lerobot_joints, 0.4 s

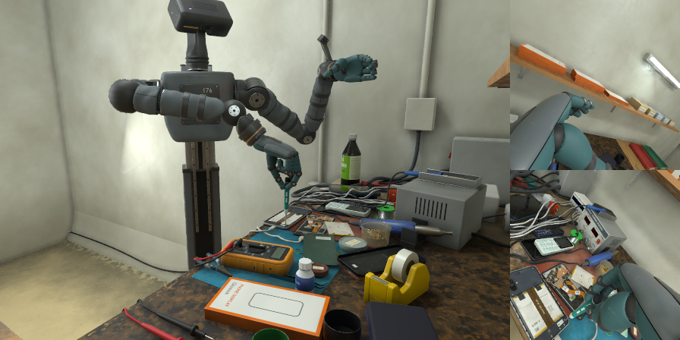R joints 89 3 -100 87 76 -38 21, 393 195 123, 3 12 -99, 32 94 12, 0, tips 14 39 124, 25 55 126, 6 53 125, -10 43 56, -22 42 51. L joints -27 48 86 132 88 -64 70, 321 388 411, 79 -56 -24, -61 -76 -23, 96, tips 15 12 123, 21 -106 124, 4 -106 125, -13 -107 122, -28 -104 102. Torso joints 688. Camera 1174 -46 342, -96 20 -22, 20 98 -1
{"right_j1.pos": 89.3, "right_j2.pos": 3.4, "right_j3.pos": -99.5, "right_j4.pos": 87.3, "right_j5.pos": 76.5, "right_j6.pos": -37.7, "right_j7.pos": 20.6, "right_grip.pos": 0, "right_thumb_x.pos": 14.4, "right_thumb_y.pos": 39.2, "right_thumb_z.pos": 123.7, "right_index_x.pos": 24.5, "right_index_y.pos": 55.4, "right_index_z.pos": 125.9, "right_middle_x.pos": 5.6, "right_middle_y.pos": 53.1, "right_middle_z.pos": 124.6, "right_ring_x.pos": -9.8, "right_ring_y.pos": 43.0, "right_ring_z.pos": 56.1, "right_little_x.pos": -21.9, "right_little_y.pos": 42.0, "right_little_z.pos": 50.7, "left_j1.pos": -27.3, "left_j2.pos": 47.7, "left_j3.pos": 86.5, "left_j4.pos": 131.5, "left_j5.pos": 87.7, "left_j6.pos": -63.8, "left_j7.pos": 70.0, "left_grip.pos": 100, "left_thumb_x.pos": 15.0, "left_thumb_y.pos": 12.0, "left_thumb_z.pos": 123.1, "left_index_x.pos": 21.1, "left_index_y.pos": -105.6, "left_index_z.pos": 124.2, "left_middle_x.pos": 4.0, "left_middle_y.pos": -106.2, "left_middle_z.pos": 125.3, "left_ring_x.pos": -12.6, "left_ring_y.pos": -106.9, "left_ring_z.pos": 121.5, "left_little_x.pos": -28.1, "left_little_y.pos": -104.4, "left_little_z.pos": 102.2, "t1.pos": 688.0}

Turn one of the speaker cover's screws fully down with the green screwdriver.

{"right_j1.pos": 85.5, "right_j2.pos": -1.3, "right_j3.pos": -96.2, "right_j4.pos": 95.0, "right_j5.pos": 45.3, "right_j6.pos": -60.9, "right_j7.pos": 67.5, "right_grip.pos": 0, "right_thumb_x.pos": 15.5, "right_thumb_y.pos": 52.8, "right_thumb_z.pos": 118.8, "right_index_x.pos": 22.1, "right_index_y.pos": 46.7, "right_index_z.pos": 122.8, "right_middle_x.pos": 5.5, "right_middle_y.pos": 47.5, "right_middle_z.pos": 122.2, "right_ring_x.pos": -9.9, "right_ring_y.pos": 43.2, "right_ring_z.pos": 56.0, "right_little_x.pos": -21.6, "right_little_y.pos": 42.0, "right_little_z.pos": 50.6, "left_j1.pos": -27.3, "left_j2.pos": 48.0, "left_j3.pos": 86.5, "left_j4.pos": 131.4, "left_j5.pos": 87.6, "left_j6.pos": -63.9, "left_j7.pos": 70.2, "left_grip.pos": 100, "left_thumb_x.pos": 15.0, "left_thumb_y.pos": 12.0, "left_thumb_z.pos": 123.1, "left_index_x.pos": 21.1, "left_index_y.pos": -105.6, "left_index_z.pos": 124.2, "left_middle_x.pos": 4.0, "left_middle_y.pos": -106.2, "left_middle_z.pos": 125.3, "left_ring_x.pos": -12.6, "left_ring_y.pos": -106.9, "left_ring_z.pos": 121.5, "left_little_x.pos": -28.2, "left_little_y.pos": -104.4, "left_little_z.pos": 102.2, "t1.pos": 687.1}
